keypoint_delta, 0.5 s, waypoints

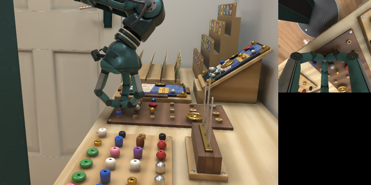R -39 234 695, 0 100 0, 94 0 33, 8, tips 0 -12 136, 11 6 136, -11 6 136. Base. Camera 248, 0 27 96, 100 -2 0

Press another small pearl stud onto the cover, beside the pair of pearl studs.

R500480548527501507514498489t500502498i496498497m504498497 B500500500
